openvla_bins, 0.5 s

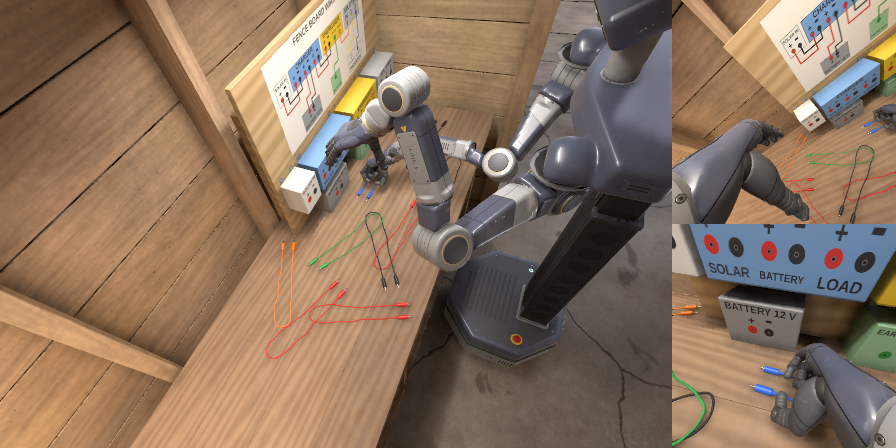R 140 -152 1334, -13 87 47, -84 -35 42, 10, tips 18 29 106, 18 65 108, 6 44 74, -10 40 66, -22 39 60. L 54 -147 794, 16 57 81, 88 28 -38, 96, tips 15 12 123, 21 -106 124, 4 -106 125, -13 -107 122, -28 -104 102. Base. Camera 1047, -16 -57 -81

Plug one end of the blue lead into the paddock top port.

121 156 138 125 120 115 27 128 128 128 128 128 128 128 128 128 128 128 128 128 128 128 128 128 128 128 128 128 255 128 128 128 128 128 128 128 128 128 128 128 128 128 128 128 128 128 128
